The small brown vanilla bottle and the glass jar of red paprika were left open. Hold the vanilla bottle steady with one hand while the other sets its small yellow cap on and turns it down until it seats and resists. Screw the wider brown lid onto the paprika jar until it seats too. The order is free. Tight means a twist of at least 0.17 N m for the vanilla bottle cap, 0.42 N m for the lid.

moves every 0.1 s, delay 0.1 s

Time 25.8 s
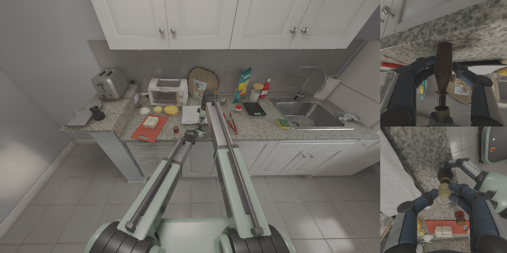C544 R521662424487599506475503403018t500482645i512518647m488517646e531603395 L520684422530564570408500540027t500522645i512479647m488478646e494639356

R500502497
R500504497
R500506498
R500507499
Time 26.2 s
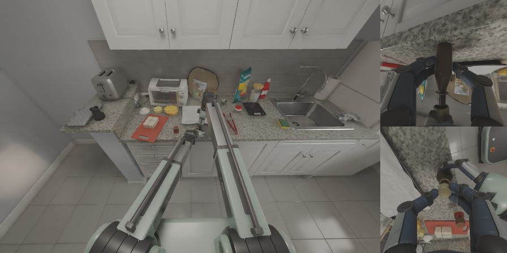C544 R521663423487599506475503403018t500482645i512518647m488517646e531604394 L520684422530564570408500540027t500522645i512479647m488478646e494639356

R500507499
R500505500
hold
hold
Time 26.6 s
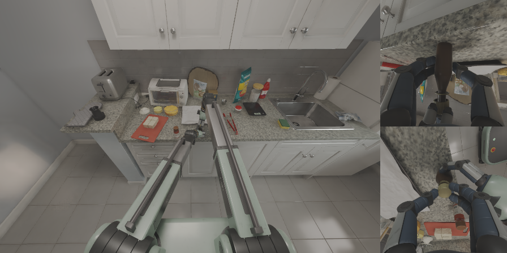C544 R521665423487599506475503403018t500482645i512518647m488517646e531606394 L520684422530564570408500540027t500522645i512479647m488478646e494639356

hold
R500501499
R500503499
R500504499
R500503500500502500500
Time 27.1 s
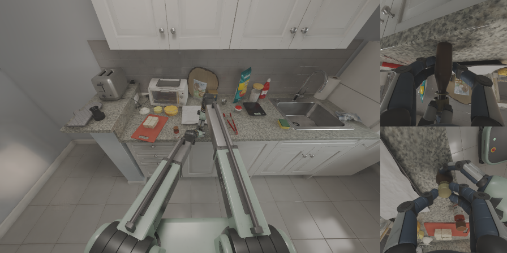C544 R521666423487599506475503403018t500482645i512518647m488517646e531607394 L520684422530564570408500540027t500522645i512479647m488478646e494639356

R500502500500509500500
R500501499500520500500i500493498m500492498
R499501498500538500500t500509497m500491497
R499501498500554500500t500510496i500492497m500490497
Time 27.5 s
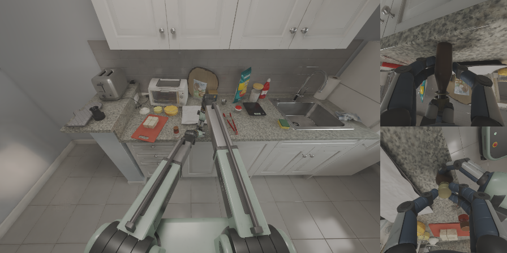C544 R521667423487599508463503407018t500482645i512517646m488517646e531608394 L520684422530564570408500540027t500522645i512479647m488478646e494640356

R499501498500564500500t500511496i500492497
R499501499500566500500
R499501499500556500500
R500501499500541500500
